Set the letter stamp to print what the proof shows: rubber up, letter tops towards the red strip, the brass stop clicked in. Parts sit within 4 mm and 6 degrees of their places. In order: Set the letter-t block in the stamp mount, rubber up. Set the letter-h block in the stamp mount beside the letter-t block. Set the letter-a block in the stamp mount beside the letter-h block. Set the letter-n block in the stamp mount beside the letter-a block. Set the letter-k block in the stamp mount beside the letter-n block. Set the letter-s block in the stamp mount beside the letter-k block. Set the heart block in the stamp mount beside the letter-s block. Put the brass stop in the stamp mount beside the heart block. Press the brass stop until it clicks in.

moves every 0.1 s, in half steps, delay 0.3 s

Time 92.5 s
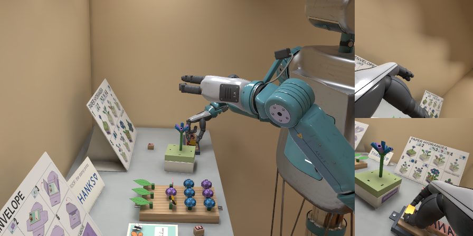C519 R527658653489589456401487499010t515529624i515565625m507544563e614618636 L525548468490513599599499511096t515512623i521394624m504394625e607593416

R494506499500500482500
R496504500
R498504499t502511497i502489497
Rt501504499i501496499
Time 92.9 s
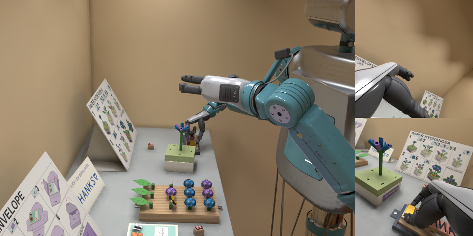C519 R527659653498590456400497498010t515530624i515565625m507544563e611616639 L525548468489513599599499511096t515512623i521394624m504394625e607593416

Rt500499500i500501500
Ri500501500
Rt500498500i500502500
Rt500498500i500502500
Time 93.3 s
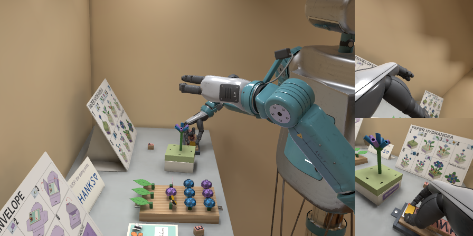C519 R527660653500590456400500499011t515529624i515565625m507544563e610616639 L525548468490513599599499511096t515512623i521394624m504394625e607593416

Rt500497500i500504500
Rt500497500i500502500m500500502
Rm500499506
Rm500498507
